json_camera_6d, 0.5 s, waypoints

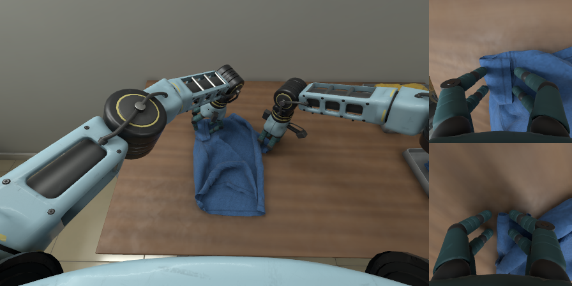R 200 -9 695, -1 54 84, -65 63 -41, 27, tips 19 -22 131, 19 21 131, -19 21 131, -19 -21 131. L -37 -66 712, -34 47 82, 94 16 30, 43, tips 19 30 131, 19 -30 131, -19 -29 131, -19 29 131. Base. Head 0 57. Camera 598, 0 -54 -84
{"right": {"position": [0.200, -0.009, 0.695], "rotation": [0.757, 0.552, -0.350, -0.654, 0.634, -0.413], "gripper": 0.027, "thumb": [0.019, -0.022, 0.131], "index": [0.019, 0.021, 0.131], "middle": [-0.019, 0.021, 0.131], "ring": [-0.019, -0.021, 0.131]}, "left": {"position": [-0.037, -0.066, 0.712], "rotation": [-0.004, -0.869, 0.495, 0.941, 0.165, 0.297], "gripper": 0.043, "thumb": [0.019, 0.030, 0.131], "index": [0.019, -0.030, 0.131], "middle": [-0.019, -0.029, 0.131], "ring": [-0.019, 0.029, 0.131]}, "base": [0.000, 0.000, 0.000], "head": [-0.001, 1.001]}

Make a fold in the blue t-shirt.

{"right": {"position": [0.200, -0.007, 0.697], "rotation": [0.756, 0.547, -0.360, -0.654, 0.640, -0.404], "gripper": 0.005, "thumb": [0.019, -0.015, 0.130], "index": [0.019, 0.011, 0.129], "middle": [-0.019, 0.011, 0.129], "ring": [-0.019, -0.011, 0.129]}, "left": {"position": [-0.037, -0.067, 0.712], "rotation": [-0.003, -0.869, 0.495, 0.940, 0.166, 0.297], "gripper": 0.043, "thumb": [0.019, 0.029, 0.131], "index": [0.019, -0.030, 0.131], "middle": [-0.019, -0.029, 0.131], "ring": [-0.019, 0.029, 0.131]}, "base": [0.000, 0.000, 0.000], "head": [-0.002, 1.002]}
